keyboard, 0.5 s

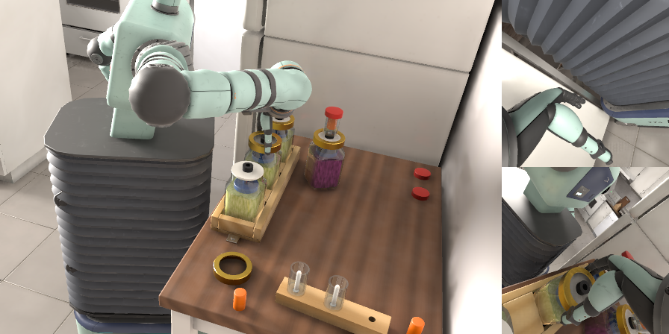R 74 558 965, -1 100 0, -12 0 99, 78, tips 13 -5 104, 18 86 105, 3 86 105. L -207 1008 1489, 0 100 0, -68 0 73, 81, tips 13 10 103, 18 -89 104, 3 -89 105. Base. Camera 1521, 4 55 84, 100 -8 0

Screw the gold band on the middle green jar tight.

R> d2 r12 q50 z3 thumb 0 -2 0 index 0 2 -1 middle 0 1 0
